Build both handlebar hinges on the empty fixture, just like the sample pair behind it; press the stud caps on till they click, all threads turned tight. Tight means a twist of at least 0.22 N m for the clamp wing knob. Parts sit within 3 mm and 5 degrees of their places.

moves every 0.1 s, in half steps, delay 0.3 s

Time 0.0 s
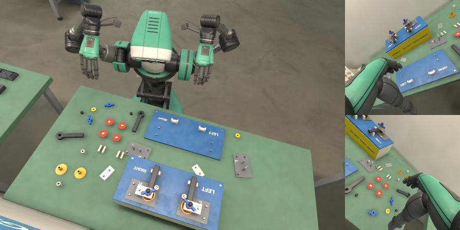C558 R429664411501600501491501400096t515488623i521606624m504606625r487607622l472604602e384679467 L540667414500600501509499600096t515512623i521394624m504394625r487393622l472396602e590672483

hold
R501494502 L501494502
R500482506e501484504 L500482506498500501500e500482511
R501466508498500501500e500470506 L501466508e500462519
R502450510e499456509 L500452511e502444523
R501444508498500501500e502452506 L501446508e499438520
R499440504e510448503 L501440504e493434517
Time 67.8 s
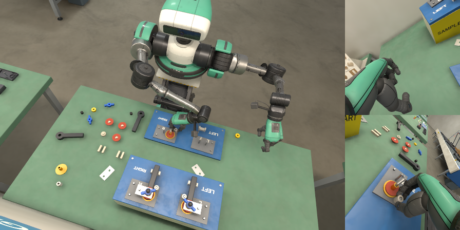C558 R521735375497600501404496527010t516533624i524558626m507557625r490543556l478542551e477669407 L615702345500600500501500600031t516485608i516421608m507456574r490460566l478461560e650687440

R500506500
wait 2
R500504500t501508498i498494498
R500502500t501503499i499497499m500500499
R500500500t500499500i500501500m500501500
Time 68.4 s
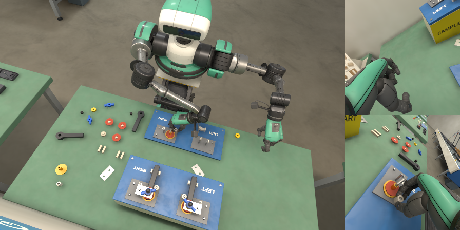C558 R521735375496600501404496527010t516532624i524558626m507556625r490543556l478542551e477669407 L615702345500600500501500600031t516485608i516421608m507456574r490460566l478461560e650687440

R499496503t500499500
R499482503t500499500i500502500m500502500
R500466500t500498500i500502500m500503500e501472504
R500448500t500496500i500505500m500505500e503450509
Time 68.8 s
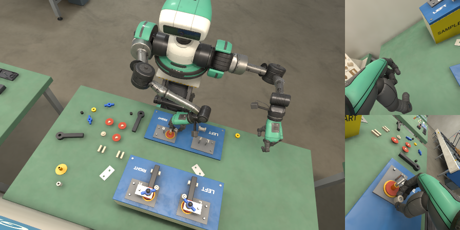C558 R521735375497600502404496527013t516531624i524559626m507557625r490543556l478542551e477669407 L615702345500600501501499600031t516485608i516421608m507456574r490460566l478461560e650687440

R498440501500506500500t500491500i500511500m500512501r500498504l500499501e507442512
R484446504500530500500t500487500i500515500m500516500r500499504l501498505e500452511
R470462506500556500500t500485500i500516500m500517500r500499507l500499504e489468506
R458476509500570500500t500491500i500510500r500499505l500499503e469484503
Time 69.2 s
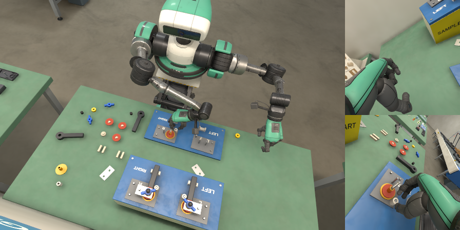C558 R521726375497600501404497529024t515526625i524565626m507564625r490542557l478541551e478660409 L615702345500600500501500600031t516485608i516421608m507456574r490460566l478461560e650687440

R453488511499572498500r500499505l501498503
R451494511499572498500r500500502l501499503e435514496
R449496512502572499500r500500501e430524495
R449498512502572499500r500500501l500500502e429508504
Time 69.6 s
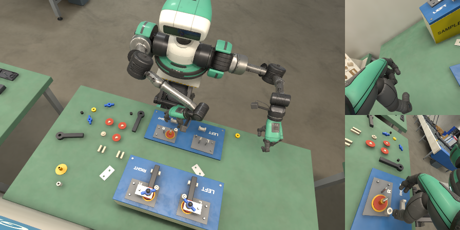C558 R514720377498600502426497567053t515513625i524581626m507581625r490540564l478539556e472656410 L615702345500600500501500600031t516485608i516421608m507456574r490460566l478461560e650687440

R449500512500572500500e429488515
R452502513500572500500l500500501
R451500511499570498500
R451502511499570498500
